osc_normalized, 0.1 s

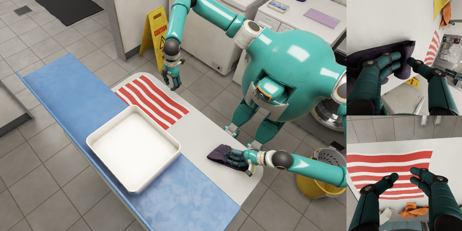R 393 -395 973, 0 0 -100, 1 100 0, 24, tips 0 -21 145, 12 20 147, -12 20 147. L 451 37 869, 25 -72 -64, 22 -60 77, 13, tips 0 15 144, 12 -15 146, -12 -15 146. Base. Camera 929 112 1809, -41 -37 -83, -69 72 2

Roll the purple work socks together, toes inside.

[0.000, 0.000, 0.000, 0.000, 0.000, 0.000, 0.61, 0.000, 0.000, 0.000, 0.000, 0.000, 0.000, 0.000, 0.000, 0.000, -0.017, 0.036, 0.013, 0.000, 0.000, 0.000, 0.93, 0.000, 0.007, 0.003, 0.000, 0.000, 0.000, 0.000, 0.000, 0.000, 0.000, 0.000, 0.000]
